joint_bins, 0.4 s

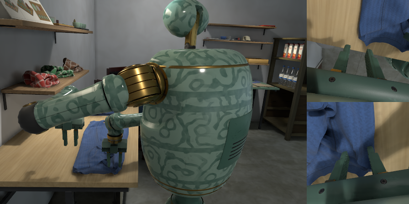R joints 47 0 -76 80 77 -111 -26, 369 60 824, 0 1 -100, -71 -71 -1, 39. L joints 67 42 -72 97 104 -110 43, 475 216 945, 1 0 -100, -70 -71 0, 32. Torso joints 391. Base. Camera -397 689 1397, 63 -73 -26, -75 -66 5

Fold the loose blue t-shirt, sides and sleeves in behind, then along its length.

128 128 128 127 127 129 127 90 128 128 128 128 128 128 128 74 128 128 128 128
